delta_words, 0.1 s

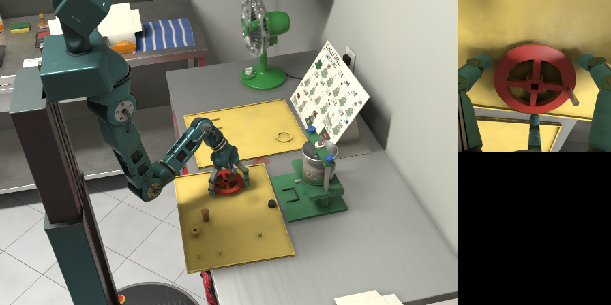R -65 1326 1422, 0 100 0, -98 0 17, 134, tips 0 -75 152, 65 38 152, -65 38 152. Base. Camera 1356, -3 64 77, 100 4 0

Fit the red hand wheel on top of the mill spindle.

R right 0 tipaway 0 close 11t500507500i495497500m504497500 B500500500
